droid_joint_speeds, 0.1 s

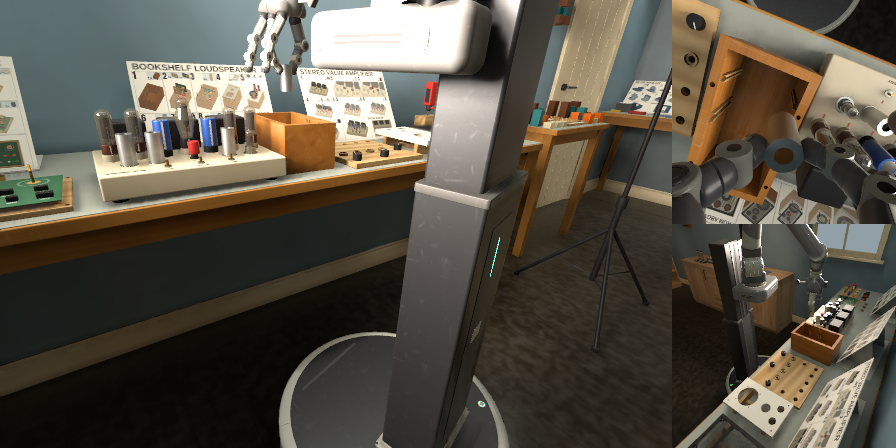R joints 57 16 55 131 -32 49 -93, 441 -50 1090, 0 -1 -100, -3 100 -1, 24, tips 0 -25 175, 30 94 176, 0 22 177, -30 95 176. Torso joints 884. Base. Camera -289 625 1086, 57 -71 -41, -77 -64 4

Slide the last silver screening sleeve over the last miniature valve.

[-0.39, -0.08, 0.24, -0.09, 0.05, 0.20, 0.12, 0.94, 0.000, 0.000, 0.000, 0.000, 0.000, 0.000, 0.000, 0.000, 0.000, 0.000, 0.000, 0.000, 0.000, 0.000, 0.000, 0.00]
